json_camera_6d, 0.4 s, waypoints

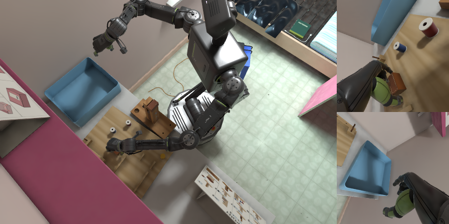R -349 -325 1143, -16 5 99, -90 40 -17, 46, tips 15 5 124, 14 89 126, 7 43 74, -10 40 66, -21 39 60. L -305 219 1223, -20 60 77, 83 53 -20, 47, tips 15 -4 124, 15 -90 126, 6 -44 75, -10 -40 66, -22 -39 60. Base. Camera 1261, 1 -36 -93
{"right": {"position": [-0.349, -0.325, 1.143], "rotation": [0.403, 0.915, 0.017, -0.901, 0.400, -0.166], "gripper": 0.046, "thumb": [0.015, 0.005, 0.124], "index": [0.014, 0.089, 0.126], "middle": [0.007, 0.043, 0.074], "ring": [-0.010, 0.040, 0.066], "little": [-0.021, 0.039, 0.060]}, "left": {"position": [-0.305, 0.219, 1.223], "rotation": [0.526, -0.600, 0.603, 0.827, 0.526, -0.197], "gripper": 0.047, "thumb": [0.015, -0.004, 0.124], "index": [0.015, -0.090, 0.126], "middle": [0.006, -0.044, 0.075], "ring": [-0.010, -0.040, 0.066], "little": [-0.022, -0.039, 0.060]}, "base": [0.000, 0.000, 0.000]}

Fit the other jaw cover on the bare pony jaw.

{"right": {"position": [-0.349, -0.325, 1.143], "rotation": [0.403, 0.915, 0.018, -0.901, 0.400, -0.166], "gripper": 0.046, "thumb": [0.015, 0.005, 0.124], "index": [0.014, 0.089, 0.126], "middle": [0.007, 0.043, 0.074], "ring": [-0.010, 0.040, 0.066], "little": [-0.021, 0.039, 0.060]}, "left": {"position": [-0.305, 0.219, 1.223], "rotation": [0.526, -0.600, 0.603, 0.827, 0.526, -0.197], "gripper": 0.038, "thumb": [0.015, -0.012, 0.124], "index": [0.015, -0.084, 0.126], "middle": [0.007, -0.044, 0.074], "ring": [-0.010, -0.040, 0.066], "little": [-0.021, -0.039, 0.059]}, "base": [0.000, 0.000, 0.000]}
